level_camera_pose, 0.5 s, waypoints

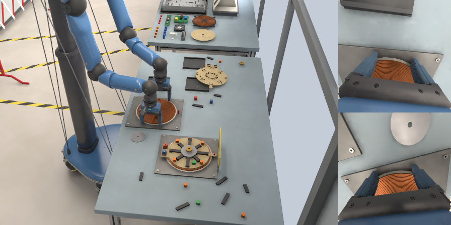R -95 1286 1425, 0 100 -1, -98 0 20, 85. L -46 1285 1638, 1 100 2, 98 0 -20, 84. Base. Camera 2174, 0 65 76, 100 0 0
R476821606500600499402500520085 L488821659501600502598500480084 B500500500

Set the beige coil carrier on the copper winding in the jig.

R476821604500600500402500521084 L488821661500600500598500479084
